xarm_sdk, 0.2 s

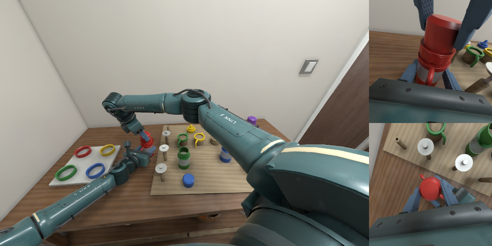R 591 -154 951, 3 -37 -93, -100 -5 -1, 49. L 593 -157 865, 64 -71 -29, -75 -66 -1, 56. Base. Head -35 34. Camera 102 -51 1334, 68 -47 -56, -57 -82 0
right.set_servo_cartesian([591.2, -153.7, 950.6, -179.6, -21.8, -87.1])
right.set_gripper_position(377)
left.set_servo_cartesian([592.5, -157.1, 865.3, -177.8, -72.9, -50.6])
left.set_gripper_position(435)
base.move(0.0, 0.0, 0.0)
head.move(-34.8, 33.9)

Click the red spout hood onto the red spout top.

right.set_servo_cartesian([590.4, -153.1, 947.5, -179.6, -21.8, -87.1])
right.set_gripper_position(300)
left.set_servo_cartesian([593.0, -157.3, 865.2, -177.6, -72.7, -50.8])
left.set_gripper_position(363)
head.move(-34.7, 33.9)
